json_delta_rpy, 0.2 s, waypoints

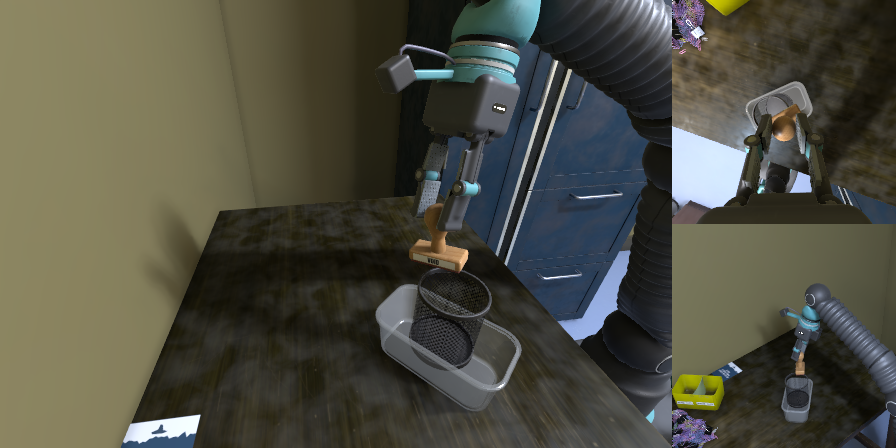R 574 60 224, 22 19 -96, 34 -94 -11, 30. Camera 715 346 394, -9 -85 -52, -99 12 -3

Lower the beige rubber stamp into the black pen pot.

{"arm": {"position": {"x": -11.3, "y": 22.4, "z": -3.1}, "rotation": {"roll": 0.9, "pitch": 0.5, "yaw": 2.5}, "grip": 0.30}}
